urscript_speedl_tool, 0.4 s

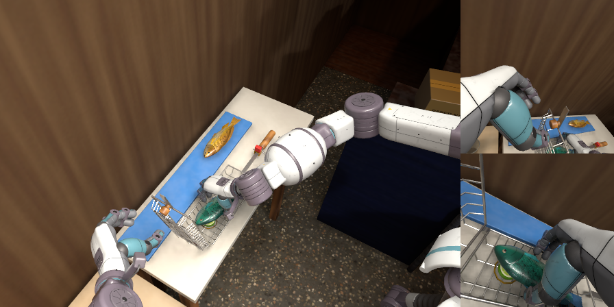R -32 1126 671, -4 100 4, -74 -6 67, 69, tips 21 13 153, 34 103 154, 9 102 154. L -183 779 406, 43 59 68, 85 1 -53, 58, tips 21 -19 153, 30 -97 154, 6 -97 154. Base. Camera 1167, 1 79 62, 100 -1 0

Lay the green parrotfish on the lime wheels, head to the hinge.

speedl(in_tool([0.000, -0.001, 0.001, 0.00, 0.00, 0.00]), a=5) # right
rq_move(113) # right
set_thumb([-0.002, 0.007, 0.001]) # right
set_index([-0.001, -0.007, 0.000]) # right
set_middle([0.000, -0.005, -0.002]) # right
speedl(in_tool([0.000, 0.000, 0.000, 0.00, 0.00, 0.00]), a=5) # left
rq_move(131) # left
set_thumb([0.000, 0.000, 0.000]) # left
set_index([0.000, 0.000, 0.000]) # left
set_middle([0.000, 0.000, 0.000]) # left
set_base([0.000, 0.000, 0.000])
